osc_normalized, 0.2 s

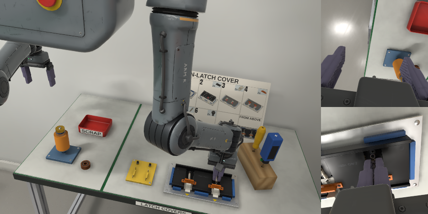R 228 -446 850, 0 0 -100, 0 -100 0, 6. L 360 308 1049, 0 -6 -100, -1 -100 6, 94. Base. Camera -504 -308 1614, 82 11 -56, 19 -98 8

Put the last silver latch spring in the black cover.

[-0.069, 0.001, -0.025, 0.000, 0.000, 0.000, 0.99, 0.000, 0.000, 0.000, 0.000, 0.000, 0.000, -1.00, 0.000, 0.000, 0.000]
